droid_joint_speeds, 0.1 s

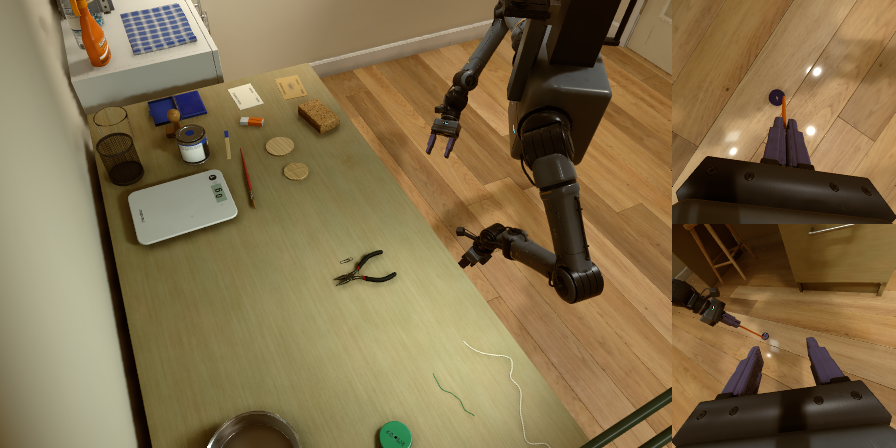R joints 45 84 -103 124 -7 13 -133, 269 -204 355, 20 80 -57, 91 -37 -20, 62. L joints -32 42 -51 117 19 -47 -167, 133 152 175, 28 -17 -94, -53 -85 0, 6. Torso joints 22. Base. Camera 370 1296 1611, 12 -65 -75, -98 -18 0

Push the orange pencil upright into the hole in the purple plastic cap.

[-0.46, -0.54, -0.27, -0.33, 0.73, -0.19, -0.42, 0.35, 0.59, -0.14, -0.74, -0.08, 0.26, -0.30, -0.11, 1.00, 0.001, 0.000, 0.000, 0.00]
